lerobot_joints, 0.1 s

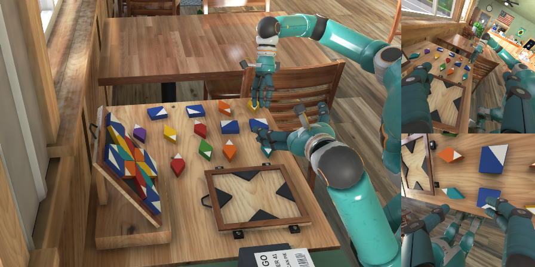R joints 98 83 -47 110 -66 79 -51, 500 -177 102, 4 47 -88, 23 -86 -45, 66, tips 0 -43 146, 12 40 147, -12 40 147. L joints 67 60 27 99 121 -91 84, 490 251 298, 20 -96 -21, -90 -26 35, 126, tips 0 75 145, 12 -74 147, -12 -74 147. Torso joints 318. Base. Camera 659 1076 801, 2 -84 -55, -100 -3 1
{"right_j1.pos": 98.0, "right_j2.pos": 83.2, "right_j3.pos": -46.8, "right_j4.pos": 109.7, "right_j5.pos": -66.4, "right_j6.pos": 78.8, "right_j7.pos": -50.6, "right_grip.pos": 53, "right_thumb_x.pos": 0.0, "right_thumb_y.pos": -43.5, "right_thumb_z.pos": 145.6, "right_index_x.pos": 11.5, "right_index_y.pos": 39.8, "right_index_z.pos": 146.8, "right_middle_x.pos": -11.5, "right_middle_y.pos": 39.8, "right_middle_z.pos": 146.8, "left_j1.pos": 67.4, "left_j2.pos": 60.4, "left_j3.pos": 26.9, "left_j4.pos": 99.2, "left_j5.pos": 121.4, "left_j6.pos": -90.7, "left_j7.pos": 83.8, "left_grip.pos": 100, "left_thumb_x.pos": 0.0, "left_thumb_y.pos": 75.2, "left_thumb_z.pos": 145.4, "left_index_x.pos": 11.5, "left_index_y.pos": -74.1, "left_index_z.pos": 146.5, "left_middle_x.pos": -11.5, "left_middle_y.pos": -74.1, "left_middle_z.pos": 146.5, "t1.pos": 317.6, "forward.pos": 0.0, "left.pos": 0.0, "turn_left.pos": 0.0}

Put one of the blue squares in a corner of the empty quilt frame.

{"right_j1.pos": 106.2, "right_j2.pos": 75.5, "right_j3.pos": -54.7, "right_j4.pos": 109.3, "right_j5.pos": -77.7, "right_j6.pos": 92.6, "right_j7.pos": -37.4, "right_grip.pos": 53, "right_thumb_x.pos": 0.0, "right_thumb_y.pos": -42.0, "right_thumb_z.pos": 145.9, "right_index_x.pos": 11.5, "right_index_y.pos": 41.9, "right_index_z.pos": 146.8, "right_middle_x.pos": -11.5, "right_middle_y.pos": 41.9, "right_middle_z.pos": 146.8, "left_j1.pos": 67.4, "left_j2.pos": 60.4, "left_j3.pos": 26.9, "left_j4.pos": 99.2, "left_j5.pos": 121.4, "left_j6.pos": -90.7, "left_j7.pos": 83.9, "left_grip.pos": 100, "left_thumb_x.pos": 0.0, "left_thumb_y.pos": 75.2, "left_thumb_z.pos": 145.4, "left_index_x.pos": 11.5, "left_index_y.pos": -74.1, "left_index_z.pos": 146.5, "left_middle_x.pos": -11.5, "left_middle_y.pos": -74.1, "left_middle_z.pos": 146.5, "t1.pos": 317.6, "forward.pos": 0.0, "left.pos": 0.0, "turn_left.pos": 0.0}
